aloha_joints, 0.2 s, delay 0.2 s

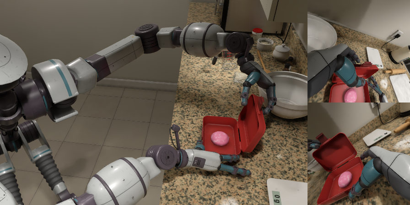R joints 116 -9 -87 85 -140 35 -61, 604 572 29, -32 83 -46, 94 33 -4, 119, tips 21 -14 152, 31 133 152, 7 189 126. L joints 106 104 -58 89 118 -59 56, 618 731 177, 42 -72 -55, -65 -66 37, 65, tips 21 -16 153, 30 -100 155, 6 -101 154. Torso joints 284. Camera 1102 -85 857, -64 47 -61, 60 80 0
[1.842, 1.812, -1.008, 1.547, 2.054, -1.036, 0.981, 0.54, 0.021, -0.016, 0.153, 0.030, -0.100, 0.155, 0.006, -0.101, 0.154, 2.017, -0.154, -1.525, 1.486, -2.450, 0.609, -1.069, 1.00, 0.021, -0.014, 0.152, 0.031, 0.133, 0.152, 0.007, 0.189, 0.126, 0.284]

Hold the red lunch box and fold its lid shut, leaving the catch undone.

[1.842, 1.815, -1.007, 1.548, 2.056, -1.038, 0.980, 0.55, 0.021, -0.015, 0.153, 0.030, -0.101, 0.154, 0.006, -0.101, 0.154, 2.016, -0.155, -1.525, 1.486, -2.450, 0.610, -1.069, 1.00, 0.021, -0.014, 0.152, 0.030, 0.125, 0.154, 0.007, 0.189, 0.126, 0.284]
